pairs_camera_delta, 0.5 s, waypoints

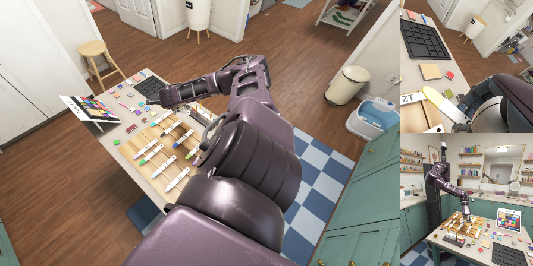R -105 -101 782, -6 53 84, 16 -83 53, 14, tips 13 26 105, 20 52 105, 5 52 106, -9 35 47, -18 35 43. Base. Head -64 56. Camera 705, 0 -56 -83

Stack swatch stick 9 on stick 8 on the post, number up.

position x=+115 y=-39 z=+29 rotation rx=-0.3 ry=+19.2 rz=+27.7 grip=-14 thumb thumb_x=+1 thumb_y=+11 thumb_z=-3 index index_x=-1 index_y=-5 index_z=-2 middle middle_x=+0 middle_y=-5 middle_z=-2 ring ring_x=+0 ring_y=+0 ring_z=+0 little little_x=+0 little_y=+0 little_z=+0 | base forward=+0 left=+0 turn_left=+0.0 | head pan=+0.1 tilt=+0.0
